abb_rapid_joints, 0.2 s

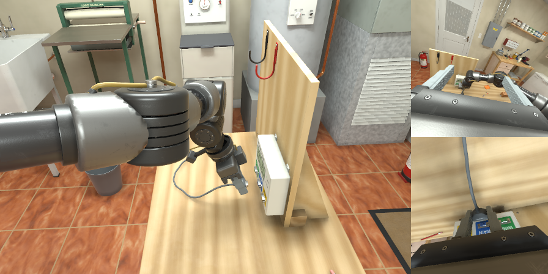R joints 79 13 -104 54 -66 -23 -12, 694 -245 65, 32 -25 -91, 60 80 -1, 31. L joints 115 46 -64 142 -52 -20 -27, 437 60 611, 59 -79 -17, -78 -61 13, 110. Torso joints 791. Camera 295 -626 619, 49 65 -59, 78 -62 -4
T_ROB_R: MoveAbsJ [79.1,13.4,-103.7,53.9,-66.0,-22.9,-12.3], vmax, fine, tool0;
T_ROB_R: g_MoveTo 30.8;
T_ROB_L: MoveAbsJ [114.7,45.6,-64.4,142.1,-52.1,-20.3,-27.3], vmax, fine, tool0;
T_ROB_L: g_MoveTo 110.0;
Set_torso [791.3];

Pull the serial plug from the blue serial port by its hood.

T_ROB_R: MoveAbsJ [80.1,14.8,-101.3,58.5,-69.0,-24.5,-6.0], vmax, fine, tool0;
T_ROB_R: g_MoveTo 0.0;
T_ROB_L: MoveAbsJ [114.8,45.6,-64.4,142.2,-52.1,-20.3,-27.1], vmax, fine, tool0;
